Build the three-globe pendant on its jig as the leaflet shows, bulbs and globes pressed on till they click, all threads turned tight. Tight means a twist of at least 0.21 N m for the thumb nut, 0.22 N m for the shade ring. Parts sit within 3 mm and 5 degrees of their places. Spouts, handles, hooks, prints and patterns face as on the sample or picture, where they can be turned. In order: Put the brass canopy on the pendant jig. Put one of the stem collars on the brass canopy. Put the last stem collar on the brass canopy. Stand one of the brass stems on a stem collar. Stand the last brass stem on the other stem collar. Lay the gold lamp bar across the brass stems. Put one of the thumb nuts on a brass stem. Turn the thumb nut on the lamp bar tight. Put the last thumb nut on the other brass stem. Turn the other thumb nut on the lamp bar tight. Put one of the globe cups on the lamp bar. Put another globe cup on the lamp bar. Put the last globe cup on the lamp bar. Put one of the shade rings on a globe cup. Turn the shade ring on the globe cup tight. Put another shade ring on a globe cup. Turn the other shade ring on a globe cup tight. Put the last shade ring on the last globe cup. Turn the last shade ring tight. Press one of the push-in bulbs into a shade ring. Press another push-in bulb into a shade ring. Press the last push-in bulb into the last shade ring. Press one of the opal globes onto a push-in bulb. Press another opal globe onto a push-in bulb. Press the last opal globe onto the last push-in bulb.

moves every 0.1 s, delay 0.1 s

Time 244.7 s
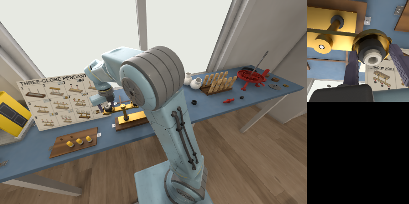C544 R443603346500600500426500432048e499528291

R493499506500454500500
R490499504500449500500
R489499502500446500500
R489500500500446500500
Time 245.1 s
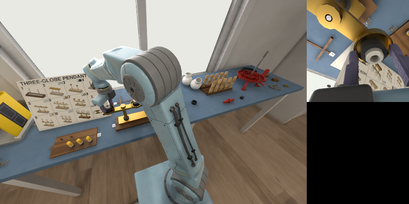C544 R440603348500600500487500401048e498529295

R490501498500446500500
R490500495500445500500
R491499493500444500500
R493500492500444500500
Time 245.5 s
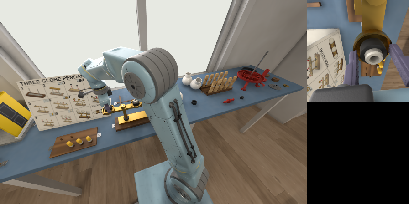C544 R436603346500600500564500423048e498530298

R494501490500443500500
R496500489500443500500
R499500489500445500500
R502500489500446500500
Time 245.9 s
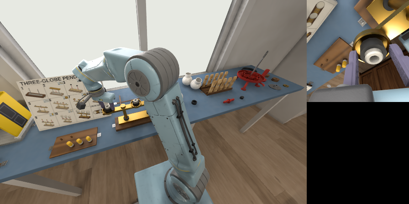C544 R433603342500600500600500497048e500530299

R504500490500446500500
R505500491500446500500
R507500492500447500500
R508500493500448500500
